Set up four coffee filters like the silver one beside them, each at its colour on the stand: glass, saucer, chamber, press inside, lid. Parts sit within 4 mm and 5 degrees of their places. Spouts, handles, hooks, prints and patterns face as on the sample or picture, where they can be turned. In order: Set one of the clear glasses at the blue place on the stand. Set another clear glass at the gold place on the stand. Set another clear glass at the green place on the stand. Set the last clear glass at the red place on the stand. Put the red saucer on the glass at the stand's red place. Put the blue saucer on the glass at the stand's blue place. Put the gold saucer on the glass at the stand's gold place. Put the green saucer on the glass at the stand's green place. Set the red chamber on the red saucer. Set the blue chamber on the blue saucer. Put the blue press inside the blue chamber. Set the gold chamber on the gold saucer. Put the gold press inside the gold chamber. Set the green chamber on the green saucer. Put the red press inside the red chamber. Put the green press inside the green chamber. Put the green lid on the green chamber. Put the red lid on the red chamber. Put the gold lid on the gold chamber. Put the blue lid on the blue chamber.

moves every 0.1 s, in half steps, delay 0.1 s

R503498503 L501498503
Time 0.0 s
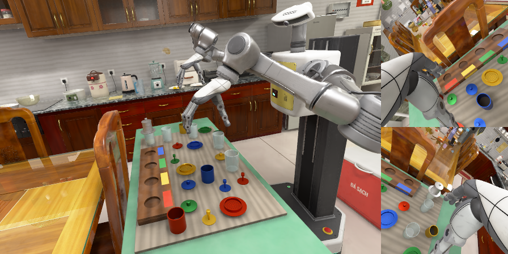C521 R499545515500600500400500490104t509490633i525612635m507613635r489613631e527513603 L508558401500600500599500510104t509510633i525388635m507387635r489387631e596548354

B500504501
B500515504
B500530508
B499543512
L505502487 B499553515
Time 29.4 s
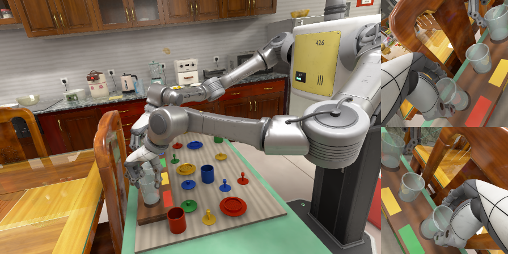C521 R446592438501600500422501437047t513517634i525581636m507580635r489547560e526555518 L458593381500600500596500471045t513481634i526419636m507421636r489453560e565545341

Rt500515498 Lt500485498
Rt500515498 L502496502t500485498
Rt500515498 Lt500485498
Rt500515498 Lt500485497
Rt500515498 Lt500485497
R504496502t500515498 L504494504t500485497
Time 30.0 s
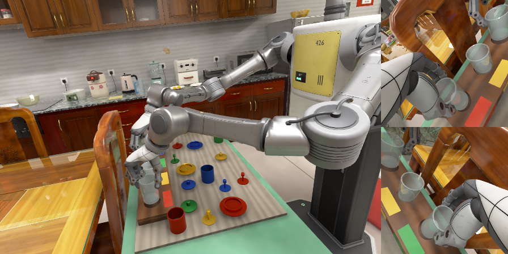C521 R446592438500600500422500438047t513517634i525581636m507580635r489547560e527555518 L458593381500600500596500472045t513481634i526419636m507421636r489453560e565546341

Rt500515498 Lt500485498
Rt500515498 Lt500485498
Rt499515498 Lt500485498
Rt499515498 Lt500485498
R502500502t499515498 L502500502t500485498
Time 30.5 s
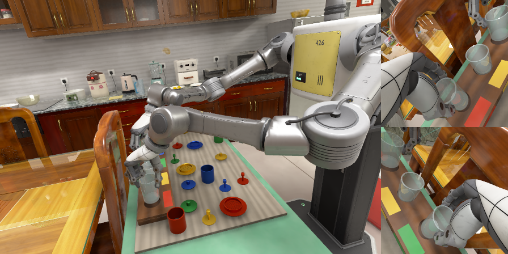C521 R446592438500600500422500438047t513517634i525581636m507580635r489547560e527555518 L458592382500600500596500472045t513481634i526419636m507421636r489453560e565546341

R502502500498500500500t499515498 L500504502t500485498
R502508500496500500500t499515498 L500510502t500485497
R502512500t499515498 L502512502t500485497
R504516502t499515498 L504514500t500485497e495500506
R504514502t499515498 L504514500t500485498
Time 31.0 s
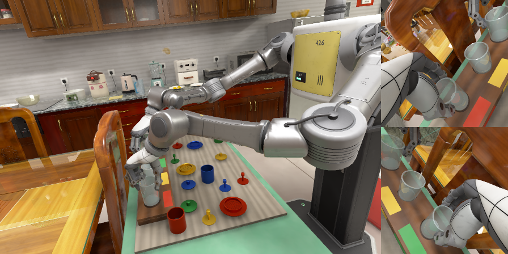C521 R446595438500600498422499438047t513517634i525581636m507580635r489547560e527556518 L457595382500600500596500472045t513481634i526419636m507421636r489453560e565547342

R504510502t499515498 L502510500t500485498
R502506500t499515498 L502506502t500485498
R502502500t499515498 L504502502t500485498
Rt499515498 Lt500485498
Rt499516498 Lt500485498
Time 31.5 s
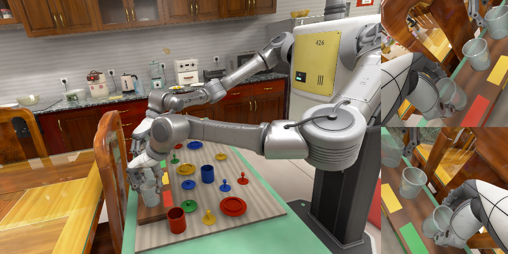C521 R446598438500600498422499438047t513517634i525580636m507580635r489547560e528558517 L457598382500600500596500472045t513481634i526419636m507421636r489453560e565547342

Rt499516498 Lt500485498
Rt499516498 Lt500485498
R502500502t499508499i500496499m500497499 L502498500500502500500t500493499i500504499m500503499
Rt500500499i500499500m500499500 Lt500500499i500501500m500501500
Rt500499500i500501500m500501500 L502498500500502500500t500501500i500499500m500499500
hold
R504492500t500500501i500502500m500502500 L502492500t500500501i500499500m500498500
